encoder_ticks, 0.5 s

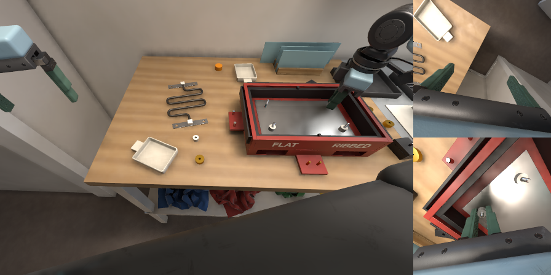R joints 135 76 -108 99 93 -87 -24, 472 -481 65, 1 0 -100, -71 70 -1, 17. L joints 141 45 -97 97 106 -97 51, 519 250 192, 0 1 -100, 0 100 1, 110. Torso joints 381. Base. Head -14 55. Camera 194 -17 422, 56 -13 -82, -23 -97 0
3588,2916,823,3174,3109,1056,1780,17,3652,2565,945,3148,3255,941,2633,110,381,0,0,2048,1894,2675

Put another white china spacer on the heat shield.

3577,2915,823,3173,3105,1065,1780,0,3652,2564,945,3147,3255,941,2633,110,381,0,0,2048,1894,2675
